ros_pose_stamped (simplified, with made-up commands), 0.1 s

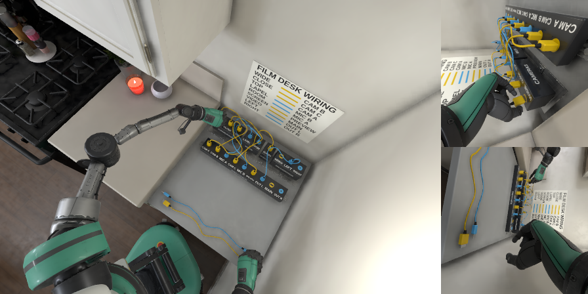R 477 -113 140, 71 -22 -67, 30 96 1, 16, tips 15 25 124, 15 69 125, 7 43 74, -10 40 67, -21 39 60. L 678 475 92, 68 31 -67, -43 90 -1, 14, tips 15 -26 125, 15 -68 125, 7 -43 73, -10 -39 63, -21 -39 58. Base. Camera 346 77 1028, 25 27 -93, 86 -51 8
right_pose: {position: {x: 0.4773, y: -0.1135, z: 0.1399}, orientation: {x: 0.138, y: 0.903, z: -0.058, w: 0.402}}
right_gripper: {position: 0.0158}
right_thumb: {thumb_x: 0.0149, thumb_y: 0.0251, thumb_z: 0.1244}
right_index: {index_x: 0.0153, index_y: 0.0690, index_z: 0.1250}
right_middle: {middle_x: 0.0067, middle_y: 0.0430, middle_z: 0.0743}
right_ring: {ring_x: -0.0098, ring_y: 0.0397, ring_z: 0.0666}
right_little: {little_x: -0.0209, little_y: 0.0388, little_z: 0.0597}
left_pose: {position: {x: 0.6777, y: 0.4750, z: 0.0922}, orientation: {x: -0.204, y: 0.890, z: 0.085, w: 0.399}}
left_gripper: {position: 0.0143}
left_thumb: {thumb_x: 0.0148, thumb_y: -0.0264, thumb_z: 0.1246}
left_index: {index_x: 0.0152, index_y: -0.0682, index_z: 0.1254}
left_middle: {middle_x: 0.0066, middle_y: -0.0432, middle_z: 0.0726}
left_ring: {ring_x: -0.0097, ring_y: -0.0390, ring_z: 0.0632}
left_little: {little_x: -0.0213, little_y: -0.0392, little_z: 0.0585}
base: {forward: 0.0000, left: 0.0000, turn_left: 0.000}

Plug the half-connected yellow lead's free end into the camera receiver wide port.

right_pose: {position: {x: 0.4772, y: -0.1136, z: 0.1398}, orientation: {x: 0.138, y: 0.903, z: -0.058, w: 0.402}}
right_gripper: {position: 0.0157}
right_thumb: {thumb_x: 0.0148, thumb_y: 0.0249, thumb_z: 0.1245}
right_index: {index_x: 0.0152, index_y: 0.0687, index_z: 0.1250}
right_middle: {middle_x: 0.0067, middle_y: 0.0430, middle_z: 0.0744}
right_ring: {ring_x: -0.0099, ring_y: 0.0397, ring_z: 0.0665}
right_little: {little_x: -0.0211, little_y: 0.0392, little_z: 0.0594}
left_pose: {position: {x: 0.6796, y: 0.4744, z: 0.1023}, orientation: {x: -0.204, y: 0.890, z: 0.086, w: 0.398}}
left_gripper: {position: 0.0139}
left_thumb: {thumb_x: 0.0150, thumb_y: -0.0265, thumb_z: 0.1247}
left_index: {index_x: 0.0153, index_y: -0.0679, index_z: 0.1253}
left_middle: {middle_x: 0.0065, middle_y: -0.0434, middle_z: 0.0737}
left_ring: {ring_x: -0.0098, ring_y: -0.0397, ring_z: 0.0650}
left_little: {little_x: -0.0212, little_y: -0.0393, little_z: 0.0591}
